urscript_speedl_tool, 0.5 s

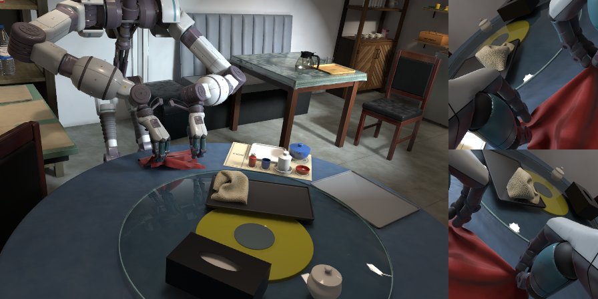R -199 723 1392, -3 100 2, 67 3 -74, 0, tips 22 52 151, 29 69 154, 6 67 153. L -58 738 1487, -2 100 2, -41 -3 91, 6, tips 21 -44 153, 31 -71 155, 6 -71 154. Base. Camera 794, 4 43 90, 100 -9 0

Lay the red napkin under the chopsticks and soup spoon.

speedl(in_tool([0.000, 0.000, 0.000, 0.00, 0.00, 0.00]), a=5) # right
rq_move(254) # right
set_thumb([0.000, 0.000, 0.000]) # right
set_index([0.000, 0.000, 0.000]) # right
set_middle([0.000, 0.000, 0.000]) # right
speedl(in_tool([-0.004, -0.007, 0.006, 0.03, 0.00, 0.04]), a=5) # left
rq_move(171) # left
set_thumb([0.002, 0.023, 0.000]) # left
set_index([-0.002, -0.023, 0.000]) # left
set_middle([0.000, -0.027, 0.000]) # left
set_base([0.000, 0.000, 0.000])
